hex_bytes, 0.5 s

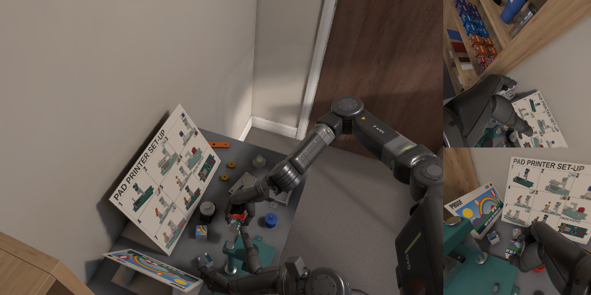R 18 986 503, -21 85 -49, -92 -1 39, 15, tips 16 26 124, 15 69 125, 6 44 63, -10 42 56, -22 42 51. L -16 704 296, -52 23 82, 76 -32 57, 96, tips 15 12 123, 21 -106 124, 4 -106 125, -13 -107 122, -28 -104 102. Base. Camera 1903, -2 77 63, 100 3 0

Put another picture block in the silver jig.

44648B54D7EC80A821FF0800800800800800800800800800800800800800800800800803803800800800000800800800800800800800800800800800800800800800800800800
